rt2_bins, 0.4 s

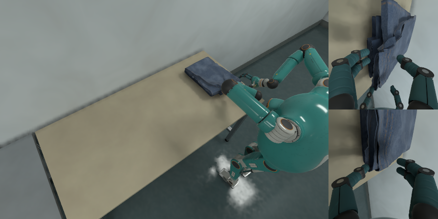R 478 -164 99, 82 10 -56, 56 5 83, 62, tips 0 -41 145, 12 38 147, -12 39 147. L 469 -5 107, 81 -7 -58, 58 -4 82, 61, tips 0 40 145, 12 -38 146, -12 -38 147. Base. Camera 40 963 1195, 44 -35 -83, -59 -81 3

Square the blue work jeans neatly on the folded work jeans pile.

0 121 129 131 128 128 128 132 128 128 128 128 128 128 128 128 128 120 128 127 128 128 128 132 128 128 128 128 128 128 128 128 128 128 128 128
